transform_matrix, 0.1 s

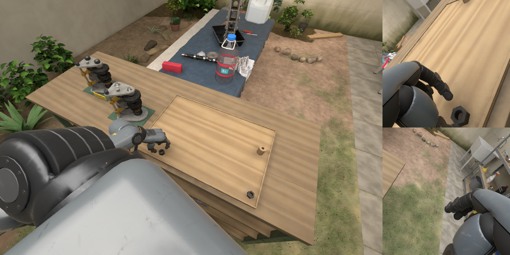R 486 -381 331, 0 0 -100, 100 0 0, 96, tips 17 -13 122, 29 106 123, 6 107 125, -18 107 121. L 280 410 47, 1 -2 -100, -96 29 -1, 22, tips 16 -20 123, 26 -73 125, 6 -44 75, -13 -40 67. Base. Head 43 54. Camera 103 50 721, 43 40 -81, 68 -73 0
right matrix: -0.001 1.000 0.000 0.486 1.000 0.001 0.000 -0.381 0.000 0.000 -1.000 0.331; gripper: 0.096; thumb: 0.017 -0.013 0.122; index: 0.029 0.106 0.123; middle: 0.006 0.107 0.125; ring: -0.018 0.107 0.121
left matrix: -0.293 -0.956 0.009 0.280 -0.956 0.293 -0.019 0.410 0.016 -0.014 -1.000 0.047; gripper: 0.022; thumb: 0.016 -0.020 0.123; index: 0.026 -0.073 0.125; middle: 0.006 -0.044 0.075; ring: -0.013 -0.040 0.067
base: 0.000 0.000 0.000
head: 0.752 0.941

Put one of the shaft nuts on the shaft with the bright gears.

right matrix: -0.001 1.000 0.000 0.486 1.000 0.001 0.000 -0.380 0.000 0.000 -1.000 0.331
left matrix: -0.284 -0.959 0.004 0.280 -0.959 0.284 -0.011 0.410 0.010 -0.007 -1.000 0.030; thumb: 0.017 -0.020 0.123
